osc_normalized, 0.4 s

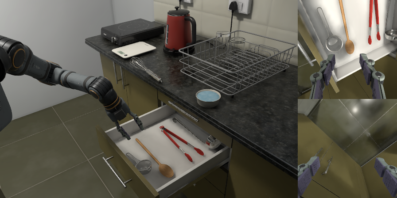R 641 -216 252, 0 0 -100, 0 100 0, 106. L 417 337 206, 39 14 -91, 77 50 40, 52. Camera 666 -417 837, -19 83 -53, 98 19 -7

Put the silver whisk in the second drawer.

[0.000, 0.000, 0.000, 0.000, 0.000, 0.000, -1.00, 0.177, 0.454, 0.323, -0.018, 0.233, 0.110, 0.02]
